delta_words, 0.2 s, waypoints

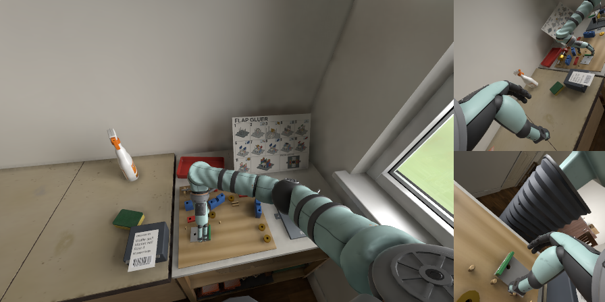R -57 619 281, 0 100 -1, 3 -1 -100, 68, tips 13 -1 104, 18 79 105, 4 79 105. L -467 281 60, 0 100 0, -14 0 -99, 64, tips 13 -1 104, 17 -78 106, 3 -77 105. Base. Head -22 36. Camera 1399, 3 66 75, 100 -4 0

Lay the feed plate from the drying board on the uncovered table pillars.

R left 8 down 5 away 1 ccw 3 close 1t500500500i500500500m500500500 L right 1 tipaway 0t500500500m500500500 B500500500 E501500
